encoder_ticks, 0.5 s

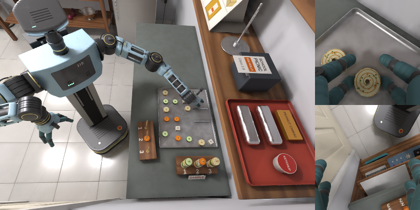R joints 143 70 -117 139 -61 93 133, 302 -219 273, 0 0 -100, -39 92 0, 112, tips 19 -66 131, 19 66 131, -19 66 131, -19 -66 131. L joints 65 43 -76 42 -141 75 7, 569 586 33, 3 64 -77, 100 -4 0, 32, tips 19 24 131, 19 -24 131, -19 -26 131, -19 27 131. Torso joints 737. Base. Camera 765 -105 1027, -31 38 -87, 68 73 8
3676,2843,722,3625,1356,3111,3557,112,19,-66,131,19,66,131,-19,66,131,-19,-66,131,2788,2541,1184,2524,442,2901,2126,32,19,24,131,19,-24,131,-19,-26,131,-19,27,131,737,0,0,2048

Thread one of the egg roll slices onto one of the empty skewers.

3677,2843,723,3626,1356,3112,3557,112,19,-66,131,19,66,131,-19,66,131,-19,-66,131,2811,2584,1189,2604,446,2950,2122,28,19,23,130,19,-22,130,-19,-21,131,-19,22,130,737,0,0,2048
